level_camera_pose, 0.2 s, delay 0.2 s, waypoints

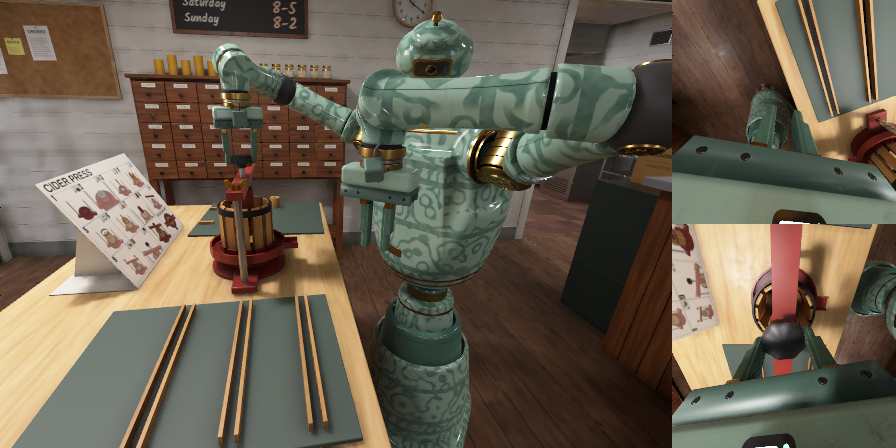R -235 142 826, 0 100 0, 92 0 40, 53. L 69 214 490, 0 100 0, -89 0 46, 22. Base. Camera 442, 1 36 93, 100 -2 0
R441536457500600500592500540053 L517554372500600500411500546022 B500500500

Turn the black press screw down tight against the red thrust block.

R442536457500600500587500450043
